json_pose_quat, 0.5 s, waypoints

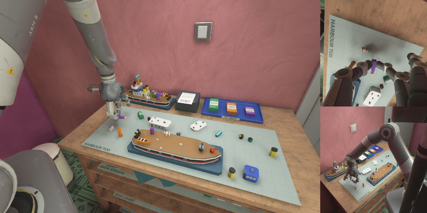R 456 351 75, 0 1 -100, 75 66 0, 8, tips 0 -16 175, 30 100 174, 0 16 177, -30 100 174. Base. Camera 191 -269 505, 56 64 -53, 73 -68 -5
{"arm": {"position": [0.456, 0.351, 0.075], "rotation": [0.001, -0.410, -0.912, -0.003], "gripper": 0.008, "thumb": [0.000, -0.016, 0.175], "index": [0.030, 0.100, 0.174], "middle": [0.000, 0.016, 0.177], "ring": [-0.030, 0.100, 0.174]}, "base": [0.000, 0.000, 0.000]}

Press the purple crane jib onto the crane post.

{"arm": {"position": [0.464, 0.316, 0.100], "rotation": [-0.004, -0.677, -0.736, -0.003], "gripper": 0.000, "thumb": [0.000, 0.012, 0.160], "index": [0.030, 0.095, 0.176], "middle": [0.000, -0.028, 0.150], "ring": [-0.030, 0.097, 0.176]}}
